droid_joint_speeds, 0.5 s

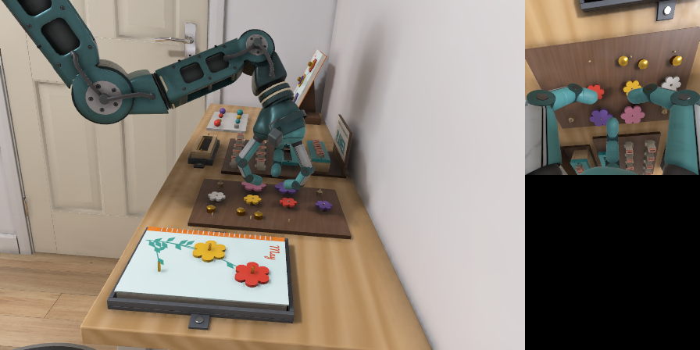R joints -14 23 90 -33 -90 -129, 536 54 57, 0 0 -100, -72 70 0, 48, tips 0 -32 136, 28 16 137, -28 16 136. Torso joints 684. Camera 407 -625 371, 14 91 -40, 99 -12 9

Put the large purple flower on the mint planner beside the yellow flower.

[-0.17, 0.25, -0.54, 0.01, 0.28, 0.09, 0.67, 0.000, 0.000, 0.000, 0.000, 0.000, 0.000, 0.000, 0.000, 0.000, 0.000]
